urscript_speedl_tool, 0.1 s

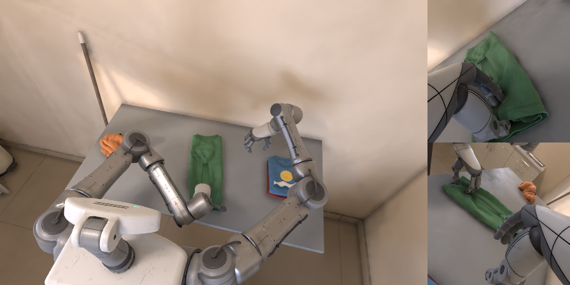R 212 961 718, 0 100 0, -100 0 -4, 53, tips 13 16 134, 25 85 135, 7 86 135, -11 86 132. L -23 1086 520, 0 100 4, 0 4 -100, 35, tips 14 -25 133, 24 -76 135, 7 -76 135, -11 -76 131. Base. Camera 1104, 1 79 62, 100 -1 0

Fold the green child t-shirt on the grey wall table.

speedl(in_tool([0.000, 0.000, 0.000, 0.00, 0.00, 0.00]), a=5) # right
rq_move(124) # right
set_thumb([0.000, 0.000, 0.000]) # right
set_index([0.000, 0.000, 0.000]) # right
set_middle([0.000, 0.000, 0.000]) # right
set_ring([0.000, 0.000, 0.000]) # right
speedl(in_tool([-0.004, -0.007, 0.006, 0.00, 0.00, 0.00]), a=5) # left
rq_move(255) # left
set_thumb([0.013, -0.112, -0.047]) # left
set_index([-0.010, 0.071, -0.021]) # left
set_middle([0.000, 0.037, -0.012]) # left
set_ring([0.000, 0.000, 0.000]) # left
set_base([0.000, 0.000, 0.00])
